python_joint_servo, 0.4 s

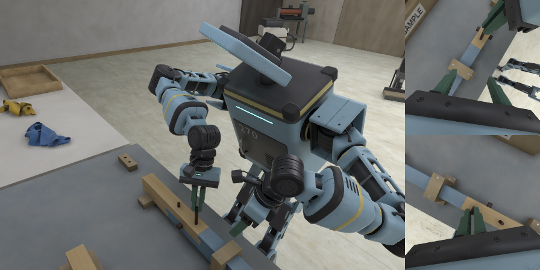R joints 133 2 -105 89 -85 64 48, 496 104 152, 24 20 -95, 64 -77 1, 8. L joints 89 60 -48 117 -85 90 -17, 462 243 186, 14 -39 -91, -94 -34 0, 70. Torso joints 423. Base. Camera 884 564 742, -57 -65 -50, -77 64 4
right.servo_j([2.316, 0.028, -1.830, 1.552, -1.491, 1.118, 0.834])
right.gripper.move(0.008)
left.servo_j([1.562, 1.047, -0.831, 2.045, -1.481, 1.568, -0.288])
left.gripper.move(0.070)
torso.move(0.423)
base.move(0.000, 0.000, 0.000)

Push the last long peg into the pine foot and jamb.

right.servo_j([2.307, 0.026, -1.838, 1.554, -1.503, 1.109, 0.840])
right.gripper.move(0.000)
